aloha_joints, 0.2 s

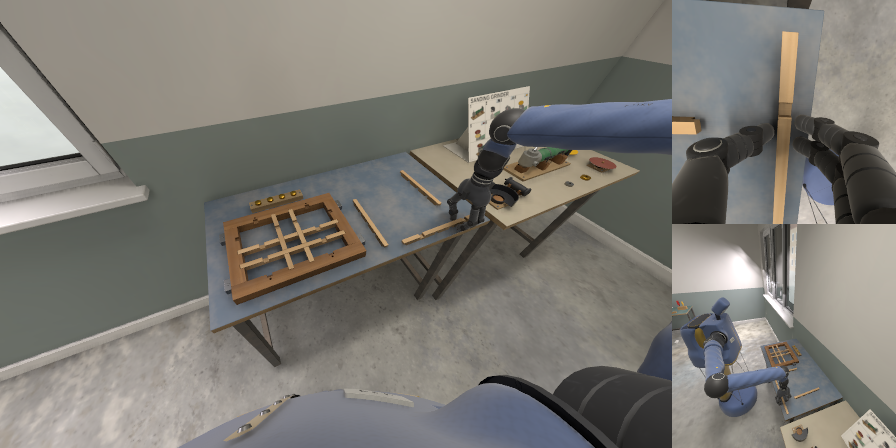R joints 115 63 -130 105 -71 6 -70, 681 -528 23, -2 -1 -100, -95 -32 2, 24, tips 0 -24 177, 15 23 178, -15 23 178. Torso joints 631. Base. Head -5 47. Camera 134 -15 645, 67 -5 -74, -8 -100 -1
[1.998, 1.103, -2.276, 1.831, -1.232, 0.100, -1.215, 0.16, 0.000, -0.024, 0.177, 0.015, 0.023, 0.178, -0.015, 0.023, 0.178, 0.631, 0.000, 0.000, 0.000, -0.085, 0.824]

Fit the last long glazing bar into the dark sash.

[1.999, 1.103, -2.275, 1.832, -1.232, 0.100, -1.214, 0.09, 0.000, -0.019, 0.177, 0.015, 0.018, 0.178, -0.015, 0.017, 0.178, 0.631, 0.000, 0.000, 0.000, -0.084, 0.824]
